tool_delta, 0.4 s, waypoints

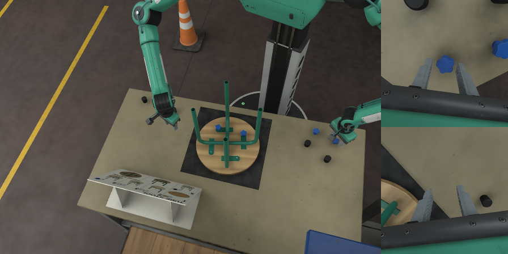R -249 1316 748, 1 100 0, -75 0 66, 43. L 525 1401 665, 0 100 1, -46 -1 89, 42. Base. Camera 1431, -10 87 48, 99 12 0

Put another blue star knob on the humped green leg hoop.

R500499500500500499500 L500500502500500499500 B500501500
